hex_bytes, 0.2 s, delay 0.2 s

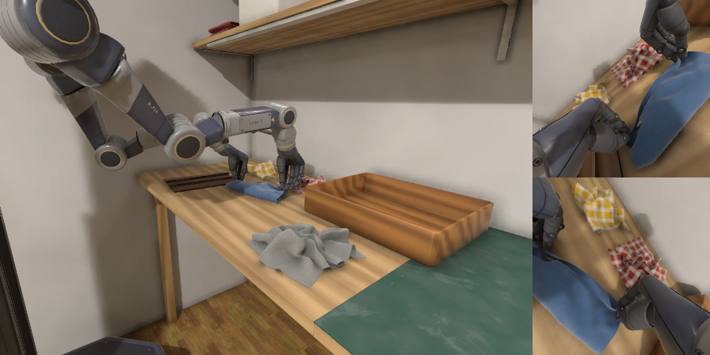R 58 273 887, -12 97 -23, 46 26 85, 0, tips 13 42 124, 18 53 126, 2 47 125, -12 47 122, -28 49 109. L -99 286 1005, 3 100 1, -84 3 -54, 0, tips 14 -39 125, 21 -52 126, 4 -51 126, -13 -47 122, -28 -49 109. Base. Camera 1070, 0 27 96, 100 -1 0

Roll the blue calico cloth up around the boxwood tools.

80B7C97B277A8037FEFFF8008008008008008008008008008008008008008008007F07FF78B800800800FFF800800800800800800800800800800800800800800800800800800
